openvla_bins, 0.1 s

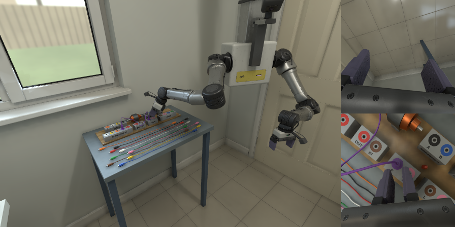R -121 -2 1135, -51 72 47, 10 -50 86, 17. L 618 180 955, 5 90 43, -99 11 -12, 94. Base. Camera 1371, -5 -90 -43

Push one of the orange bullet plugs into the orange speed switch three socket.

137 121 117 129 128 119 47 128 128 128 128 128 128 255 128 128 128
